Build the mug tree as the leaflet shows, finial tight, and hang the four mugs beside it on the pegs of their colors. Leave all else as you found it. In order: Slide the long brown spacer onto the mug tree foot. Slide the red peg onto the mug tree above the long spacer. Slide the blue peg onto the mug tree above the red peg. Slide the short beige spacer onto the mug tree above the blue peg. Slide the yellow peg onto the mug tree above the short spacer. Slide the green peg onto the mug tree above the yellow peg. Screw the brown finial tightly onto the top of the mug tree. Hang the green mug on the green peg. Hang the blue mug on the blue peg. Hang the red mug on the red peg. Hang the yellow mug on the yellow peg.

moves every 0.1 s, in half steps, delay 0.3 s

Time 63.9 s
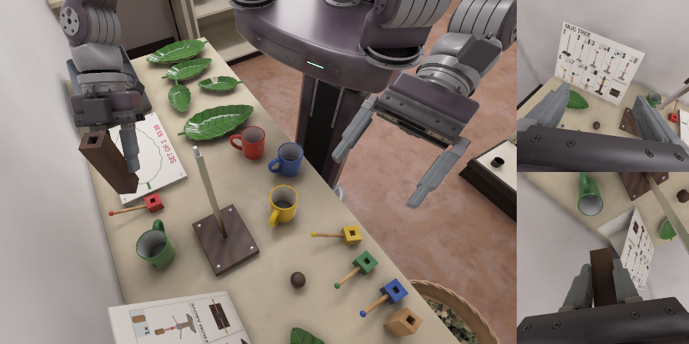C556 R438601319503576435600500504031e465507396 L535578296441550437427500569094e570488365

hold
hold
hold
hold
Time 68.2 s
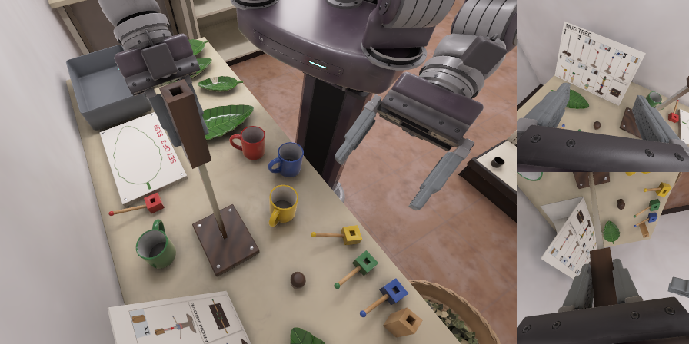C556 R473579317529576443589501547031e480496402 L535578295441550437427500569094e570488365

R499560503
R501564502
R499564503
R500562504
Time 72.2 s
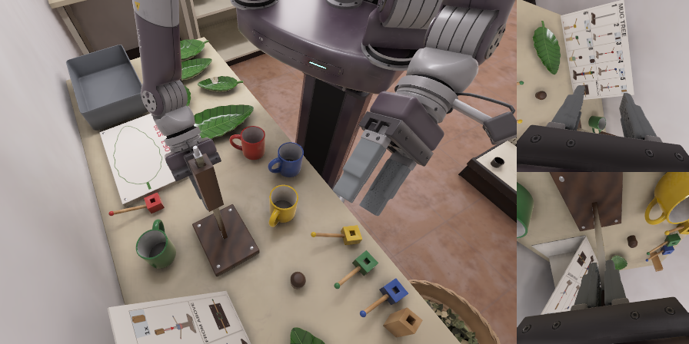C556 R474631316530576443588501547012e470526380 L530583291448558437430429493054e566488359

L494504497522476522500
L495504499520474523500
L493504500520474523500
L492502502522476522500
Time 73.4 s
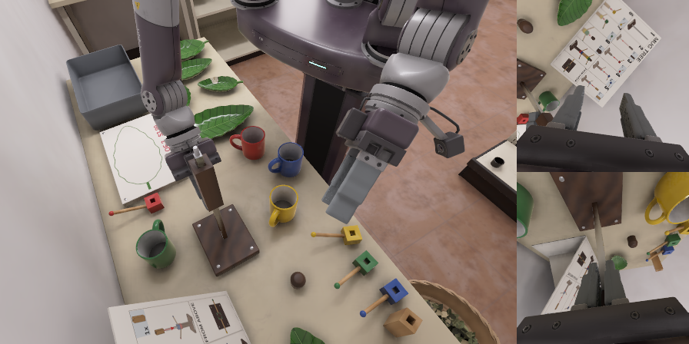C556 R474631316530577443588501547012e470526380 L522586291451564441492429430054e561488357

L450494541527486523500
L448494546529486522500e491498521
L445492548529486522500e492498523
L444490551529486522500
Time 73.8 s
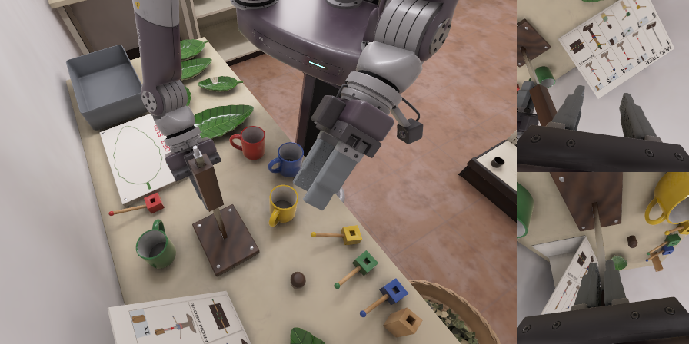C556 R474631316530577443588501547012e470526380 L514586297449566445510441420054e559487359

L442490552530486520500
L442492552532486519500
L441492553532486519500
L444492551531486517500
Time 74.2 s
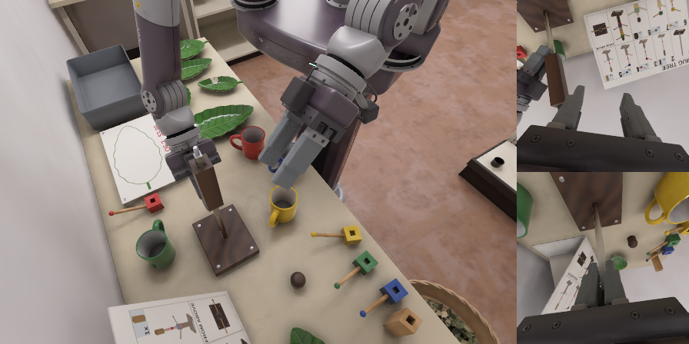C556 R474631316530577443588501547012e470526380 L503584306444568453528462412054e557486364

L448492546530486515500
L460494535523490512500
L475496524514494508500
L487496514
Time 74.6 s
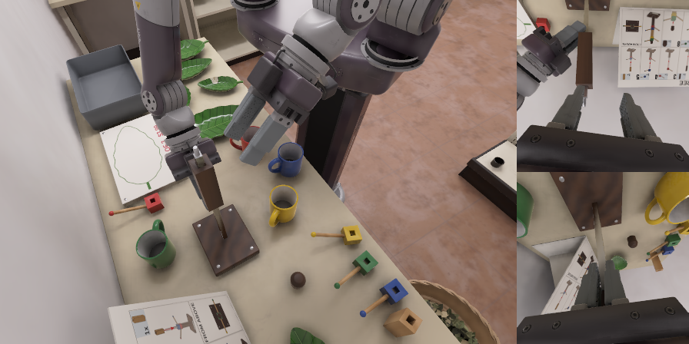C556 R474631316530577443588501547012e470526380 L491583316440570462542487410054e554486367

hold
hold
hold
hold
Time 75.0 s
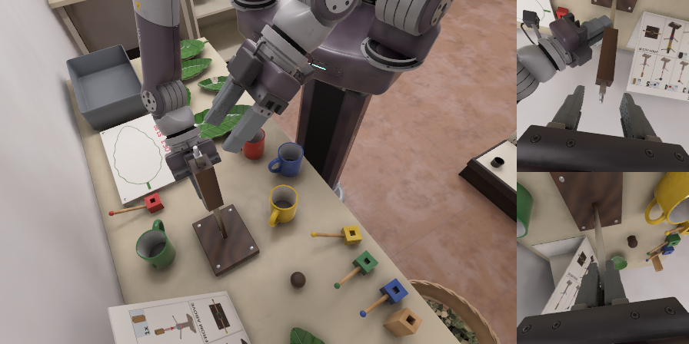C556 R474631316530577443588501547012e470526380 L485582321438571466548500412054e553486368

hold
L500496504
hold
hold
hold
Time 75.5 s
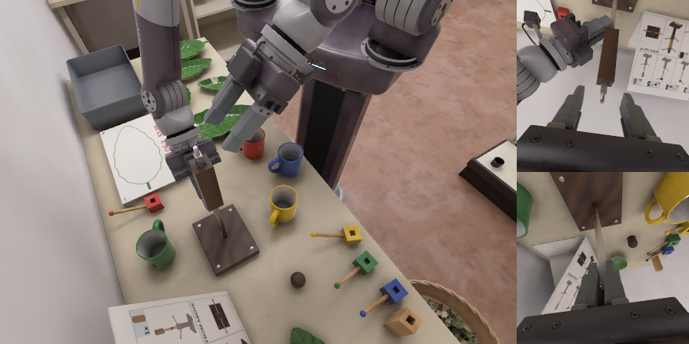C556 R474631316530577443588501547012e470526380 L485582321438571466547500412054e553486367

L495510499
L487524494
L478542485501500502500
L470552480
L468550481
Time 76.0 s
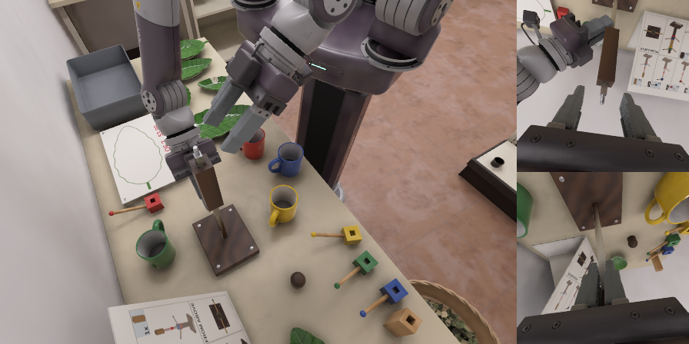C556 R474631316530577443588501547012e470526380 L484584321438571466547500412054e552486367

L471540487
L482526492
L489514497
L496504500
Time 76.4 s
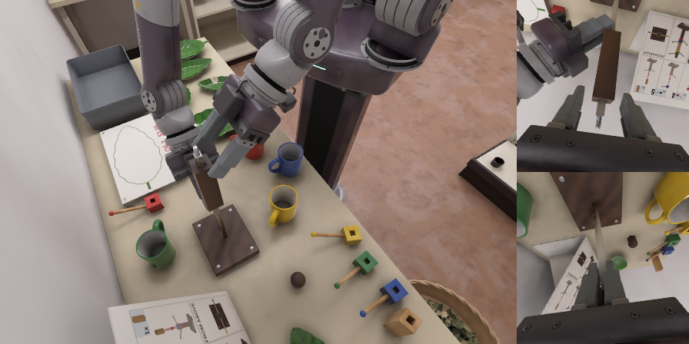C556 R474631316529577443588501547012e470526380 L478594316438571467547501412054e542492359

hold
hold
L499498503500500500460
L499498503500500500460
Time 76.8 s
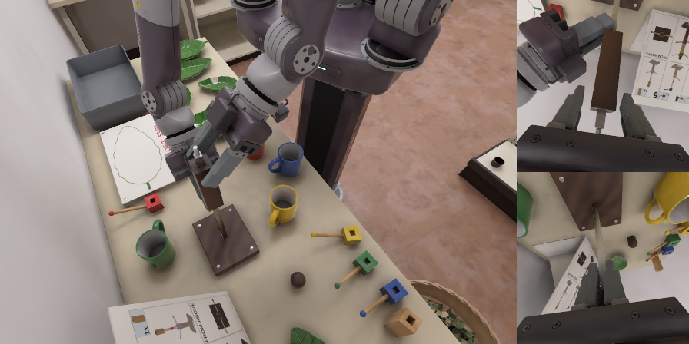C556 R474631316530577443588501547012e470526380 L475597315437571467547500412054e538495356

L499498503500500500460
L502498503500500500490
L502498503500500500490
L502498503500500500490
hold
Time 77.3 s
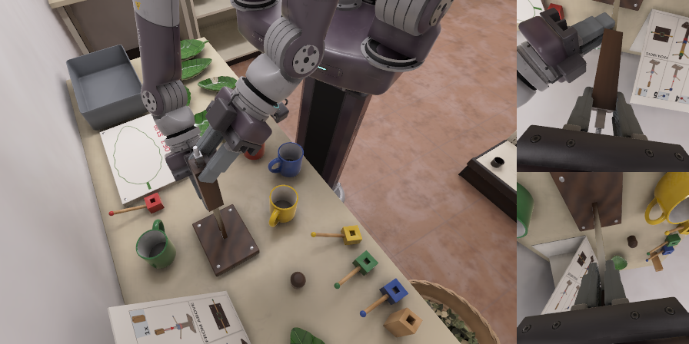C556 R474631316530577443588501547012e470526380 L475597315437571467547501412031e538495356

hold
hold
hold
R500496504499502498523
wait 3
R500500507
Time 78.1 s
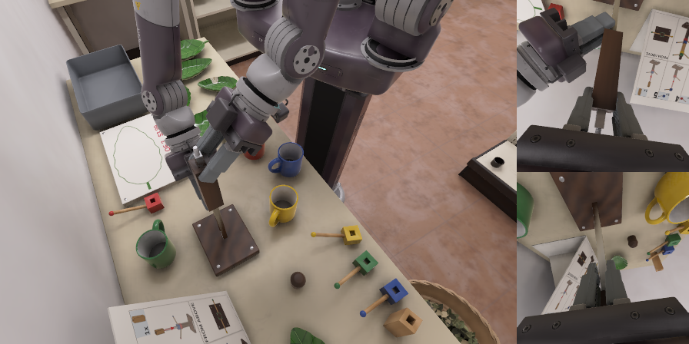C556 R473631316529576442588501547029e470526380 L475597315437571467547501412031e538495356

R494500517
R484498537
R474496559500502500500
R465492576500506500500 L499502503
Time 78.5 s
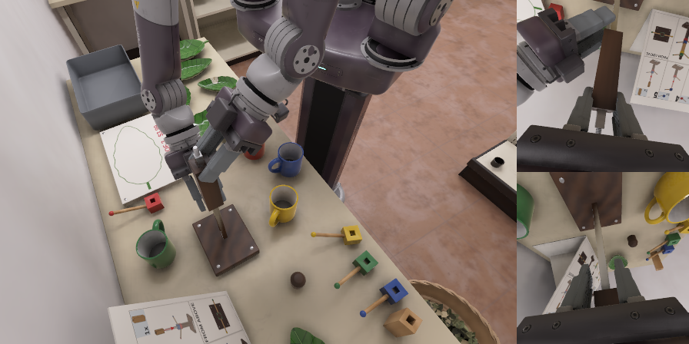C556 R473631317530576442589501546035e470526380 L475597315437570467547501412031e538495356

R464488586497510499500 L499508503
R463484591497514499500 L501520502
R464480593497516499500 L502534503
R465480595497518499500 L502546503
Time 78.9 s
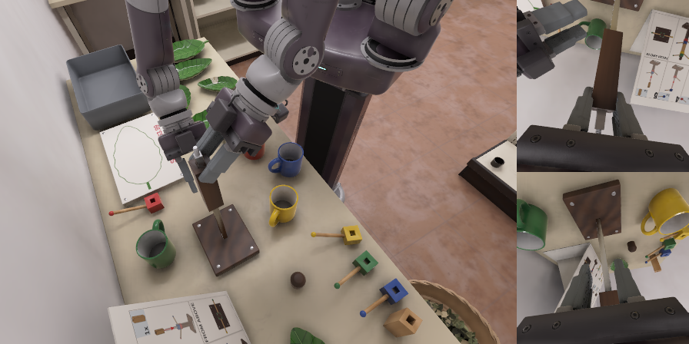C556 R466630332527576441590501543035e463522388 L475598315437571467547501412031e537496355

R464480597497520499500 L501552502
R465480595499520498500 L501554502
R465478595499520498500 L502552503
R463478596497520499500 L502554503
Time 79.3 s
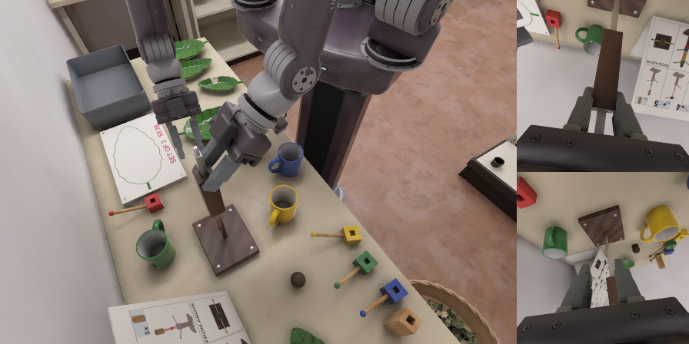C556 R458626352520574436595501531035e457516400 L475607315437571467547501412031e531502351

R463480596496520498500 L501554502
R465482592496518498500 L501554502
R467480586497518499500 L502554503
R474484571499516498500 L502554503
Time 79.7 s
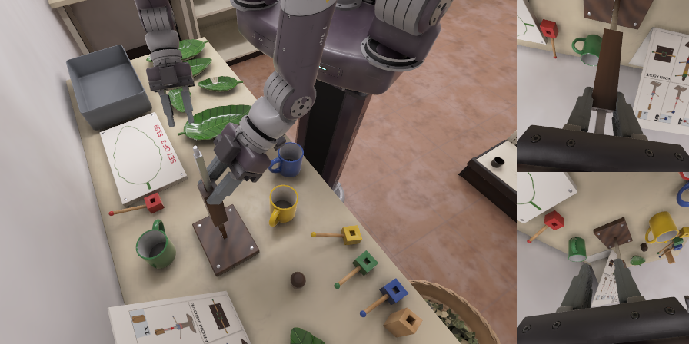C556 R452622369512573432598501519035e452512411 L475618315437571467547501412031e527509347

R482488549499510498500 L502556503
R491494528500506500500 L502556503
R495498512 L501552502
R500498504 L502546503
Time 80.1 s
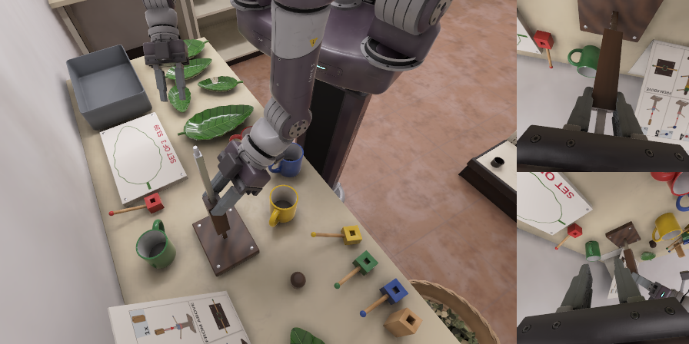C556 R445619386505571430600499507035e447509427 L475629315437571467548501412031e521519342

R501498502 L502536503
L502524503
L500514504
L500506504
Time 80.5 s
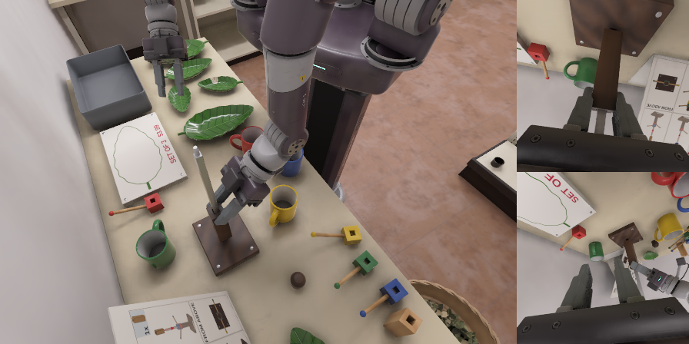C556 R444618388504571430600500505035e447509431 L475640315438571467548501412031e517529339

L500502504
hold
hold
L502500503500500500521
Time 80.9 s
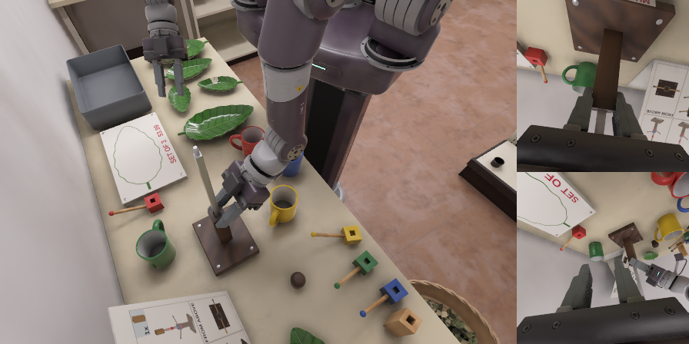C556 R444618388504571430600500505035e447509431 L475643315437570467548501412031e516533338

hold
hold
L500496500
hold
hold
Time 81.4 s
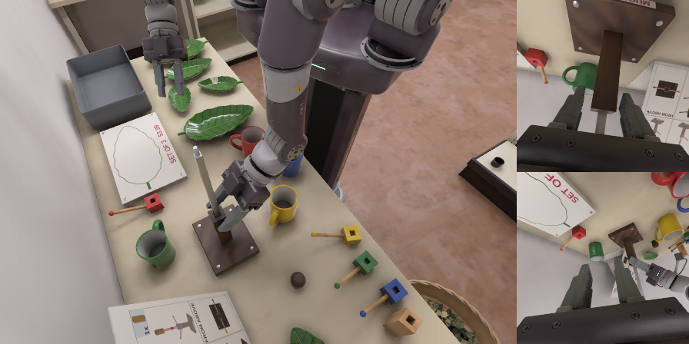C556 R444619388504571430600500505035e447509431 L475643316438571467548501412052e515534338

hold
hold
hold
R504498500 L504498500
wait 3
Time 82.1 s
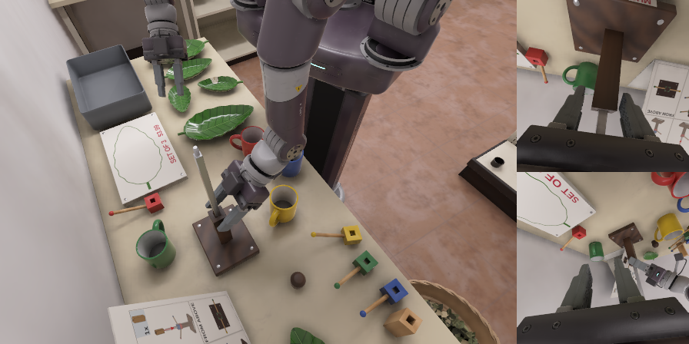C556 R444618388504571430600500505035e447509431 L475643316438571467548501412052e516533338

L509494504
L517488509
L531478517
L538470526500502500495
L531474542
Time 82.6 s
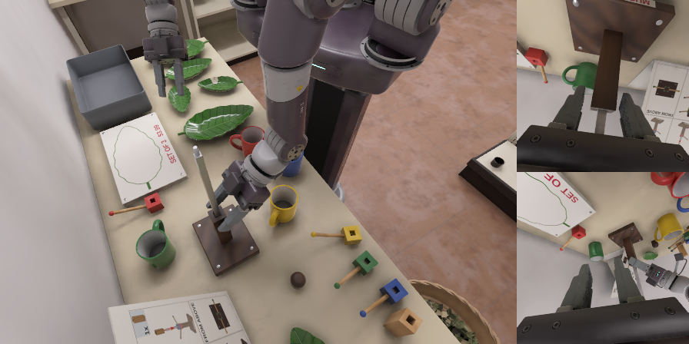C556 R444618388504571430600500505035e447509431 L476643316438571467548501412052e516533338

L513486557
L485502574
L464516581500502500500
L443526573
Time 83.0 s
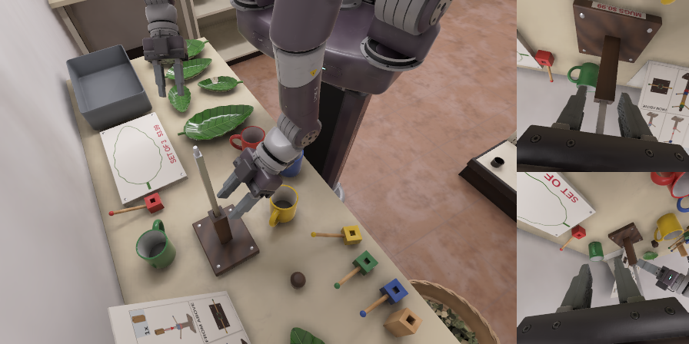C556 R445618388504571430600500505035e447509431 L482638321437571467547501412047e518528340

L428534556500502500500
L417540541
L410542529
L407542524
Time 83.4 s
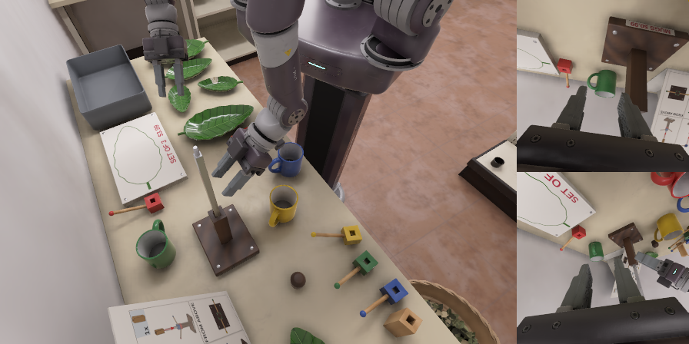C556 R444618388504571430600500505035e447509430 L475641336437571467546500411047e509531354

L407540524501502502500
L409540523
L417536520500502500500
L439526515
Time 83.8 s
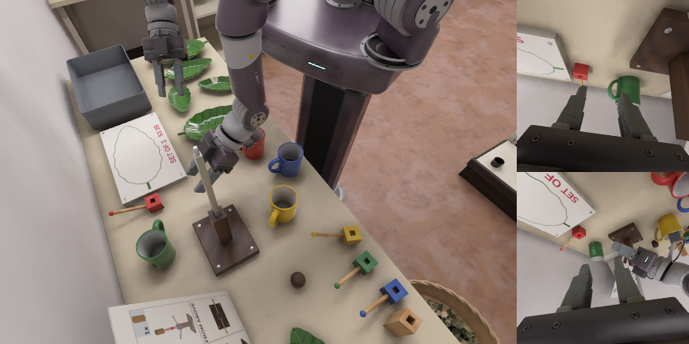C556 R444618388504571430600500505035e447509430 L456650343437571467546500411047e500540364

L464516509
L486506504
hold
L502498499
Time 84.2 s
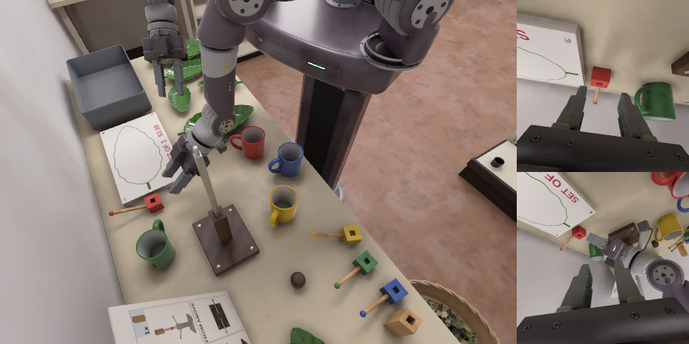C556 R444619388504571430600500505035e447509430 L438658348437571468545500411047e495552370

hold
hold
hold
L490512490
L477528481
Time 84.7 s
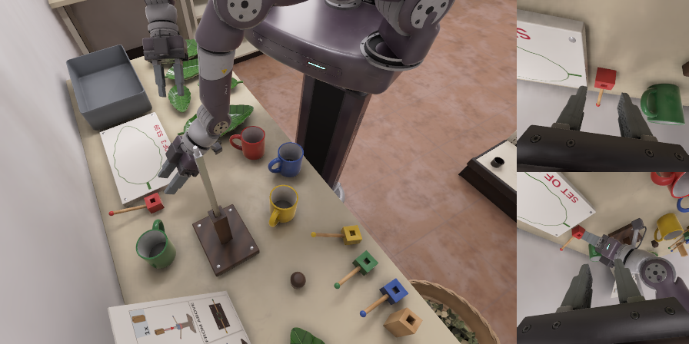C556 R444618388504571430600500505035e447509430 L437659348437571468545500411047e495552370

L464542474
L460546475
L465540479
L473530486
L483518491
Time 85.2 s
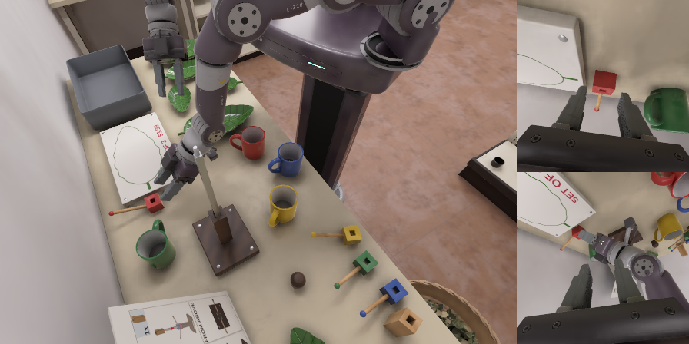C556 R444618388504571430600500505035e447509430 L432664345437571468545500411047e494559368

L492510493
L498504497
hold
hold
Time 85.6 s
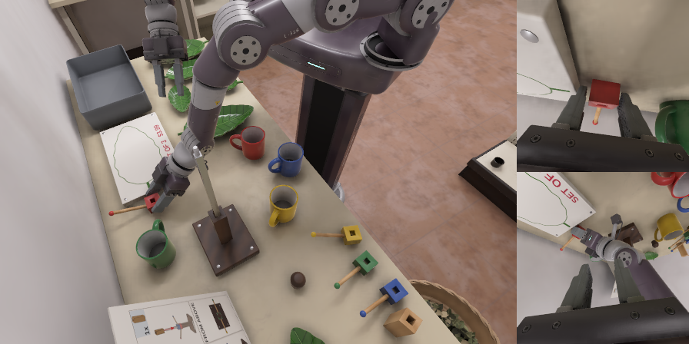C556 R444618388504571430600500505035e447509430 L425672341437571468545500411047e494570366

L502496499500500500460
L502496499500500500460
L503498501500500500460
L503498501500500500490
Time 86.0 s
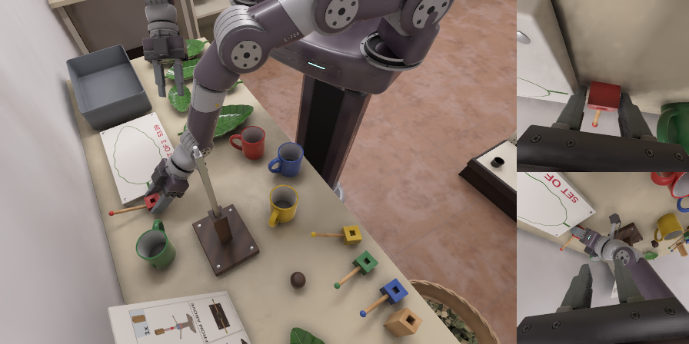C556 R444618388504571430600500505035e447509430 L425673341437571468545500411047e494570366

L503498501500500500490
L503498501500500500490
hold
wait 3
L502486499
